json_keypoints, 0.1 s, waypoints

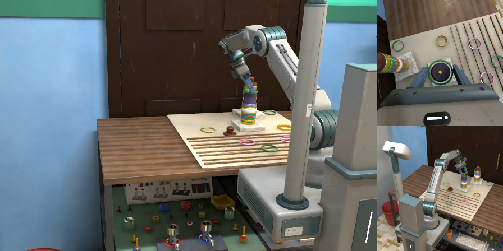R 692 -22 193, -8 -49 -87, -99 16 0, 65. Base. Camera -997 682 599, 92 -23 -31, -23 -97 3
{"arm": {"points": [702.0, 36.9, 296.5, 734.5, -29.4, 192.7, 650.3, -15.3, 192.5]}, "base": [0.0, 0.0, 0.000]}

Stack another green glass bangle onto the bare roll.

{"arm": {"points": [702.2, 36.5, 287.6, 730.8, -29.1, 183.8, 654.3, -16.3, 183.6]}}
